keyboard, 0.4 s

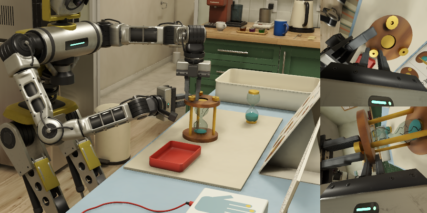R 111 512 1775, 79 0 62, 0 100 0, 12. L 122 487 1726, 0 100 0, 99 0 -13, 24. Base. Camera 1451, 1 29 96, 100 -3 0

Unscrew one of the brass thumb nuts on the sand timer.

R> x12 L> z10
